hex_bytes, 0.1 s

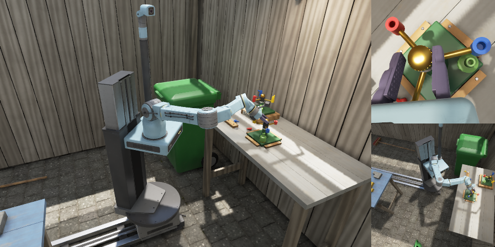R 489 699 1315, 78 60 -18, -23 0 -97, 38. Base. Camera 832, 0 48 88, 100 0 0

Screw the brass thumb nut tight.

80080880C85E8D37D87A5800800800
